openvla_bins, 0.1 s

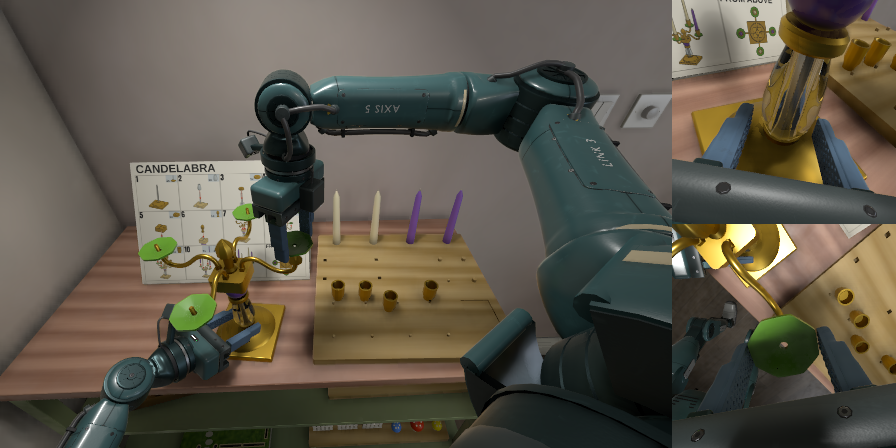R -65 27 467, -3 80 60, 45 -53 72, 58. L -187 198 604, 58 -19 79, 79 37 -48, 54. Base. Head -35 37. Camera 567, 0 -80 -61

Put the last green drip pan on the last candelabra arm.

128 128 128 128 128 128 113 128 128 128 128 128 128 126 128 128 128 128 128
